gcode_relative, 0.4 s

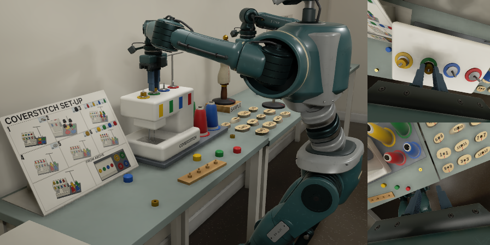R 361 -322 299, 1 0 -100, -18 -98 0, 38. L 557 60 266, 0 0 -100, 0 -100 0, 21. Base. Camera -335 1295 599, 50 -81 -30, -85 -53 0

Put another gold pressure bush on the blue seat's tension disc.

T2 G91 G1 X0.0 Y0.0 Z-0.8 A0.0 B0.0 C0.0 S35.7
